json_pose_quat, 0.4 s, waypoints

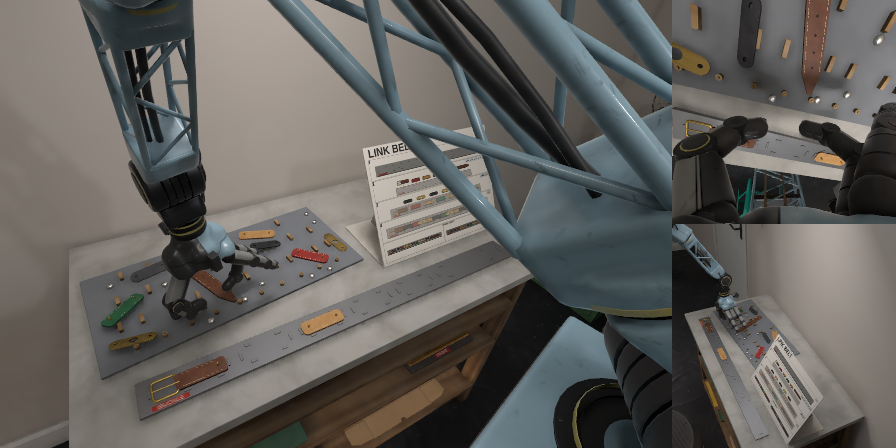R 664 117 78, -2 -12 -99, 12 -99 11, 38, tips 0 -32 158, 30 123 159, 0 29 160, -30 124 157. Camera 161 298 633, 57 -57 -59, -67 -74 6
{"arm": {"position": [0.664, 0.117, 0.078], "rotation": [0.057, 0.996, 0.062, -0.015], "gripper": 0.038, "thumb": [0.000, -0.032, 0.158], "index": [0.030, 0.123, 0.159], "middle": [0.000, 0.029, 0.160], "ring": [-0.030, 0.124, 0.157]}}

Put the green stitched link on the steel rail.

{"arm": {"position": [0.729, 0.188, 0.075], "rotation": [0.066, 0.976, -0.206, -0.037], "thumb": [0.000, -0.031, 0.158], "index": [0.030, 0.125, 0.157], "middle": [0.000, 0.028, 0.160], "ring": [-0.030, 0.125, 0.157]}}
